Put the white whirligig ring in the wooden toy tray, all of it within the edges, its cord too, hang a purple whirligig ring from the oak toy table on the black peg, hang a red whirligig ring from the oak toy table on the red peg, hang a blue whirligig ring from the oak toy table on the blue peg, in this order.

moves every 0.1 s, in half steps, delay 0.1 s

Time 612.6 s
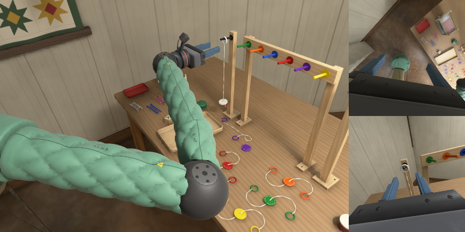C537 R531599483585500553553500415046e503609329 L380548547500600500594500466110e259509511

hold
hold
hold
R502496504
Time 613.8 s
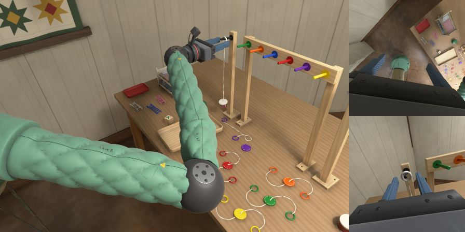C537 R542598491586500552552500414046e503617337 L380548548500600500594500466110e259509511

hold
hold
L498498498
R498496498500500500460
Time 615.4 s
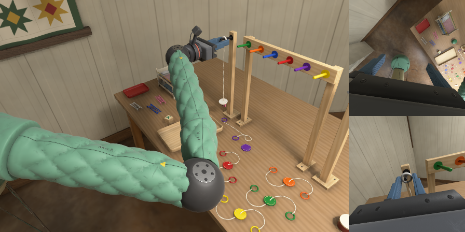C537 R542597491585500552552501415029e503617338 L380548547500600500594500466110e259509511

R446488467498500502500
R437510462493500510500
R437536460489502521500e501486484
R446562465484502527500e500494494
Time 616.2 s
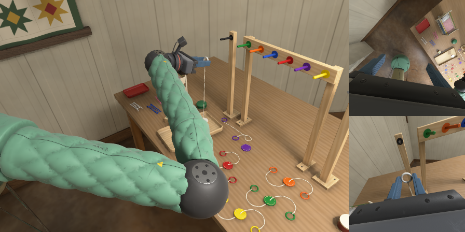C537 R523615479581532548551502414029e503609329 L380548547500600500594500466110e259509511

R463574480480500533500
R461570478482502533500
R461570478482502533500
R461574480480500533500
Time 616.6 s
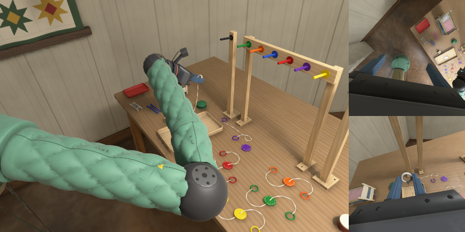C537 R514633475569561540549502413029e503612329 L380548547500600500594500466110e259509511

R461574480480500535500e495528516
R461572480482502535500e495530516
R463570478482502533500e493534516
R461572478480502533500e491542521
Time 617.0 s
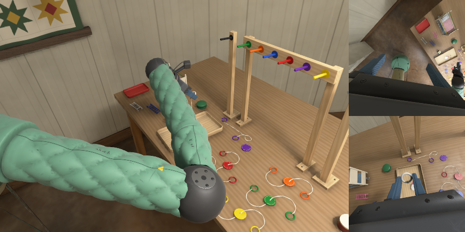C537 R506650471551581530548502412029e502616330 L380548547500600500594500466110e259509511

R461570480482502533500e491540521
R461572480482500533500
R461572478480500533500
R461572478480502533500
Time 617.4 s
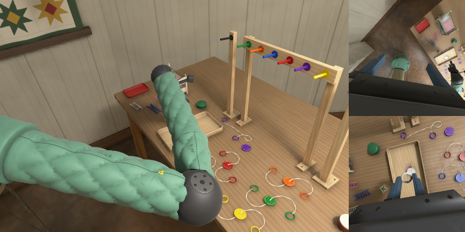C537 R499664467532593519548502412029e501620332 L380548547500600500594500466110e259509511

R461572478482502533500
R461572480482500533500
R463572480484500531500
R471570484487502523500
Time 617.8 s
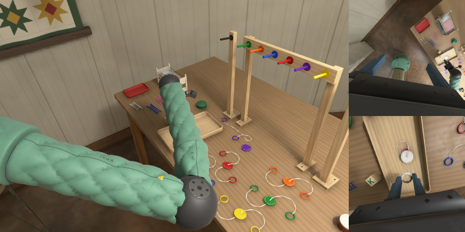C537 R491681463508600505546501411029e499628334 L380548547500600500594500466110e259509511

R481562491493502512500
R490546495496500504500
R496528496
R498510498
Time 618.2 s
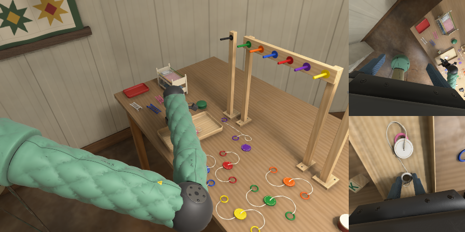C537 R488694461499600500546500411029e496635335 L380548547500600500594500466110e259509511

R498500498
hold
hold
R498496500500500500517
hold
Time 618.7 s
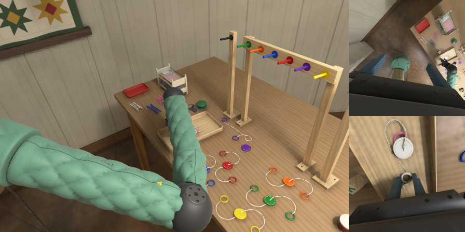C537 R488695461499600500546500411029e496635335 L380548547500600500594500466110e259509511

R498496498
hold
hold
hold
R498486498
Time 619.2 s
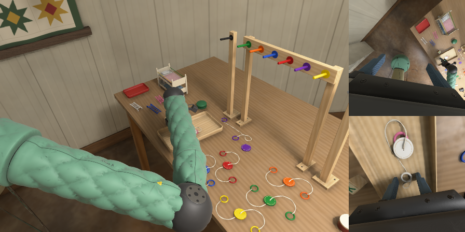C537 R488695461499600500546500411046e496635335 L380548547500600500594500466110e259509511

R498474498
R500454498
R506438498
R532436494
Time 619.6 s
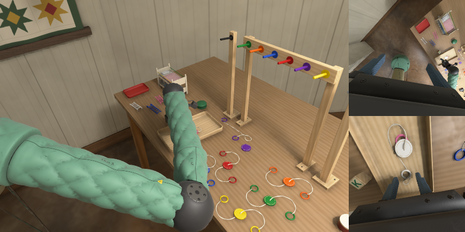C537 R488688461499600500546500411046e497633335 L380548547500600500594500466110e259509511

R563450490
R587474488
R597494488
R601504486500502498500
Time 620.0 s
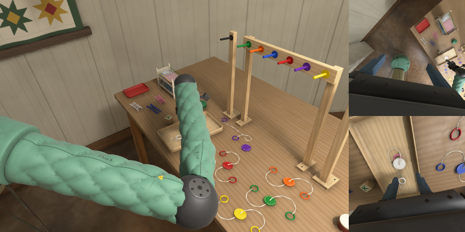C537 R503680460499600500546500411046e499626333 L380548547500600500594500466110e259509511

R601504486
R601504484
R597502486
R601502486
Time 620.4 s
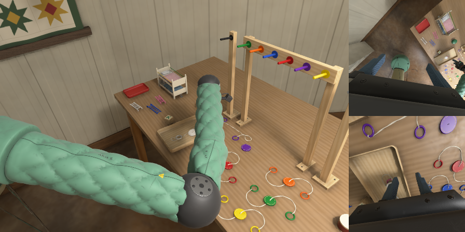C537 R525682457499600500545500411046e500623332 L380548547500600500594500466110e259509511

R597504486502502498500
R585504487
R569502490
R546498493
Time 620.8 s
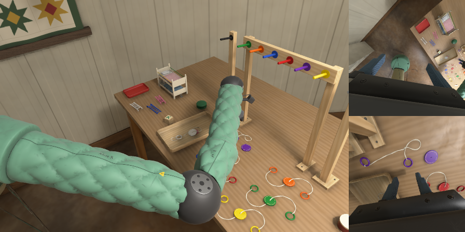C537 R545684454499600501544501410046e500623335 L380548547500600500594500466110e259509511

R526498494
R512498495
hold
R498494498
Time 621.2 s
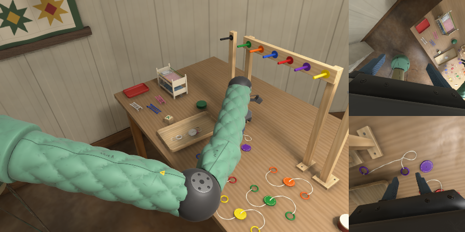C537 R551684454500600501545501410046e500624336 L380548547500600500594500466110e258509511

hold
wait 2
R498500498500504500500
R496504500500506500500
R496512502500512500500
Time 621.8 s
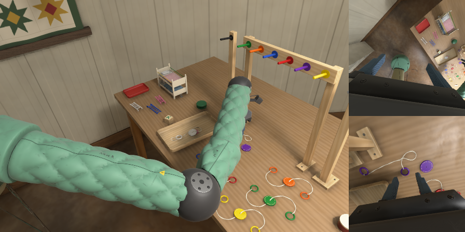C537 R551685454500600500543500410046e500624337 L380548547500600500594500466110e258509511

R496520502500518500500
R494530502500520500500
R494532502500518500500
R496530500
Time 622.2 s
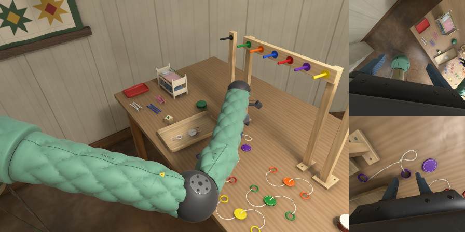C537 R550690455500600500531500405046e499627338 L380548547500600500594500466110e258509511

R498524500500504498500
R498518498
R496512498
R498504498500500500500
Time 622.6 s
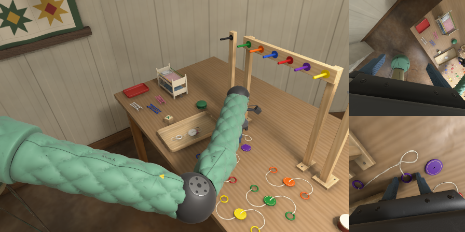C537 R550696455500600500528500404046e498631339 L380548547500600500594500466110e258509511

hold
hold
hold
R496498498
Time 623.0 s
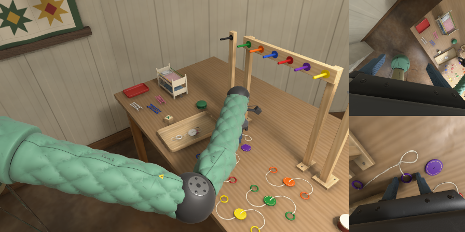C537 R550696455500600500528500404046e498631339 L380548547500600500594500466110e259509511

R496494498500500500460
R498494498500500500460
R498494498500500500460
hold
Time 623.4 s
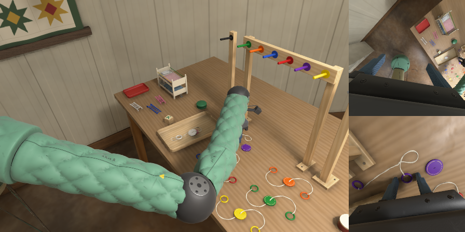C537 R550696455500600500528500404030e498631339 L380548547500600500594500466110e258509511

R496494498500500500470
hold
hold
hold
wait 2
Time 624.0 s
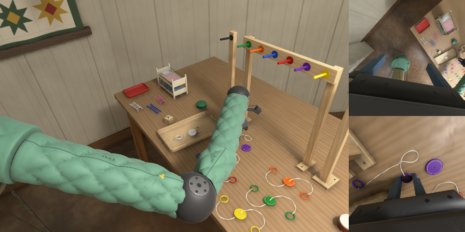C537 R550696455500600500528500404029e498631340 L380548547500600500594500466110e258509511

R498488496
R498478496
R496462498502500498500
R490448499502500494500
R480434497505498486500e509470483
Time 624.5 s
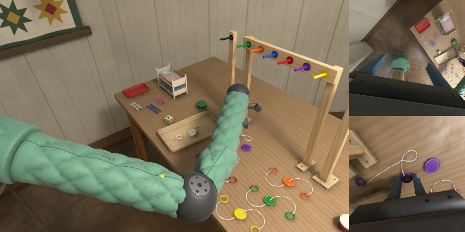C537 R550692455500600500528500404029e499629338 L380548547500600500594500466110e258509511

R468426496511498479500
R456422497514496473500
R450422497514496467500
R450420501516494465500
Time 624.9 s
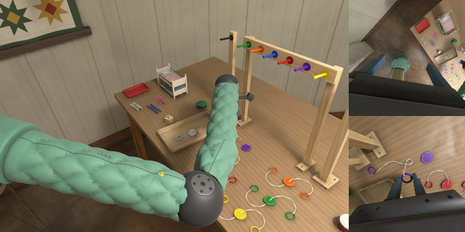C537 R544678455515599507530502405029e501617329 L380548547500600500594500466110e258509511

R458420507516494467500
R469418512516496467500
R479418517516496465500
R485416523516494465500
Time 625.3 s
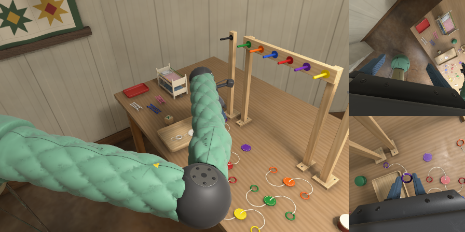C537 R535659457542588520535505406029e503598320 L380548547500600500594500466110e259509511

R490414527516494465500
R492414527516496465500
R490412527516496463500
R490414527516496463500
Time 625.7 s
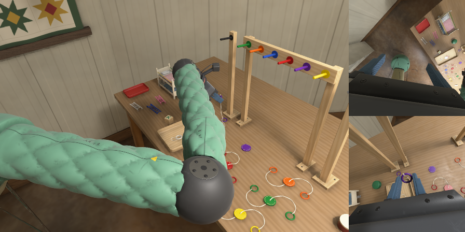C537 R533643463560574530539506408029e503596319 L380548547500600500594500466110e259509511

R492416527516494465500
R492416527516494465500
R492414527516496463500
R492420527516496465500
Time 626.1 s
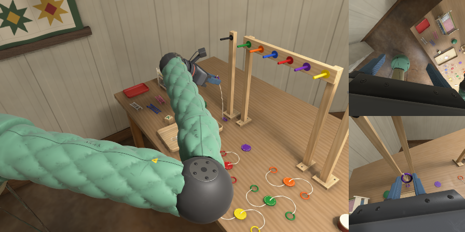C537 R531625469575552540544505410029e503598321 L380548547500600500594500466110e259509511

R494426528514496465500
R492432529514496467500e498550532
R492436527514494469500
R494440526512494471500
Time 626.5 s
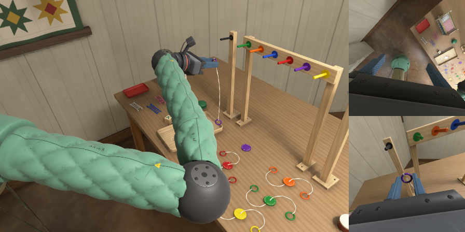C537 R530610475584528547548503412029e503605325 L380548547500600500594500466110e259509511

R496448524512496473500
R495456520511498477500
R495462516509498479500
R497472510505498486500
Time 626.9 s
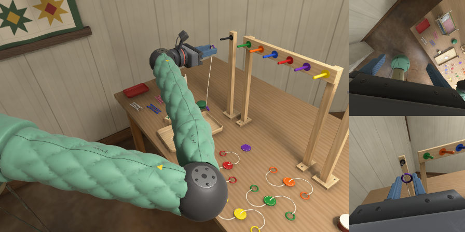C537 R529598482586505551551501414029e503612330 L380548547500600500594500466110e259509511

R496484506503498492500
R496490500
R498494498
hold
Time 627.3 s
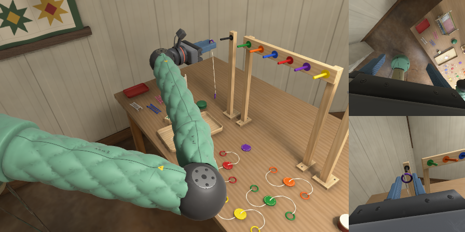C537 R529596483585499552552500415029e503613331 L380548547500600500594500466110e259509511

hold
hold
hold
hold
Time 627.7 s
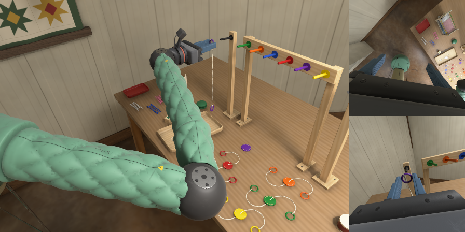C537 R529596483585500552552500415029e503613331 L380548547500600500594500466110e259509511

R498496498
R504494502
R515494509
R525494516
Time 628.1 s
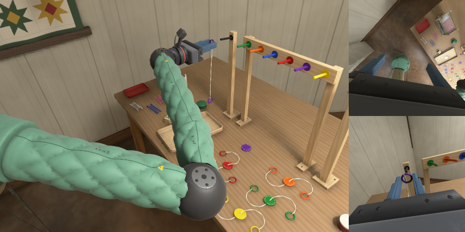C537 R530595484586500552552500414029e503614331 L380548547500600500594500466110e259509511

R533496522
R538498524
R533500522e498524532
R531500518
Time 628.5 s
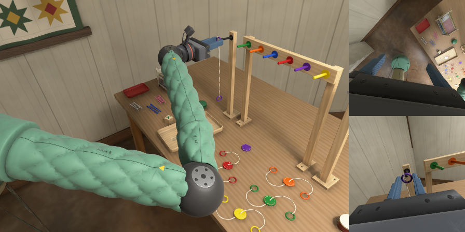C537 R538596489586500552552500414029e502618337 L380548547500600500594500466110e259509511

R531500516
R523504513
R512508507
R504504504
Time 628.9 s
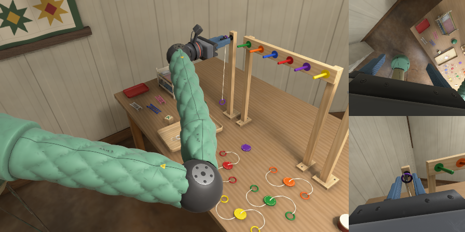C537 R544597492586500552552500414029e502620339 L380548547500600500594500466110e259509511

hold
hold
hold
hold
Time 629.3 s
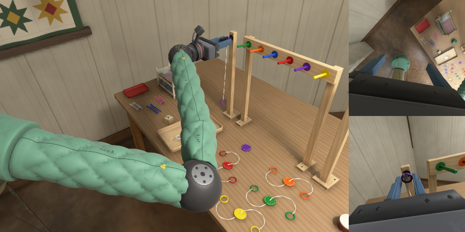C537 R545598493586499552552500414029e502621340 L380548547500600500594500466110e259509511

hold
hold
R498498498500500500517
hold
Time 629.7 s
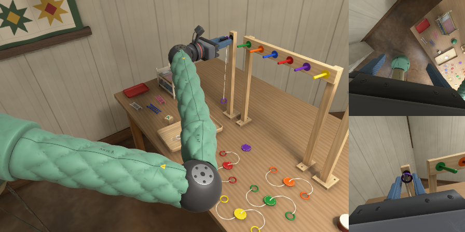C537 R545598493586499552552500414029e502621340 L380548547500600500594500466110e259509511

hold
hold
R498494496
hold
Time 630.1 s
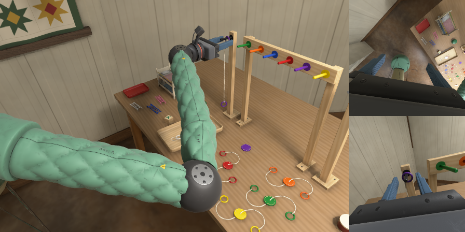C537 R545598493586500552552500414046e502621340 L380548547500600500594500466110e259509511

hold
hold
hold
hold
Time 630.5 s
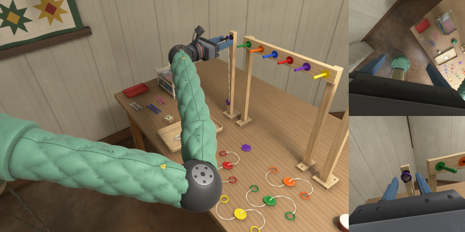C537 R545598493586500552552500414046e502621340 L380548547500600500594500466110e259509511

hold
hold
hold
R486494493
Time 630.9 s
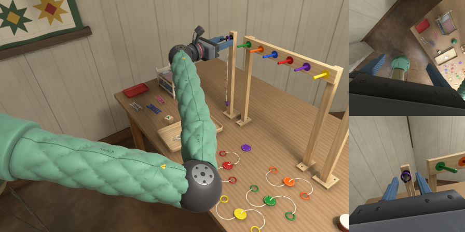C537 R545598493586500552552500414046e502621340 L380548547500600500594500466110e259509511

R473496484
R454496471
R439500458498500502500
R444518439493500510500e505456452
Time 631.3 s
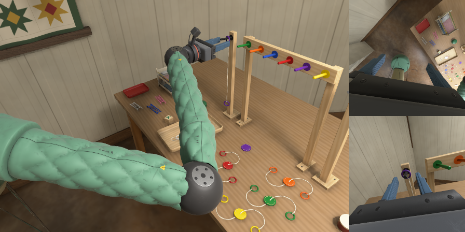C537 R540598490585500552552500415046e502619337 L380548547500600500594500466110e259509511

R459540426487500521500e506428439
R481556423484500527500e506404435
R497566424482500531500e504380440
R504566430480502533500e501370456
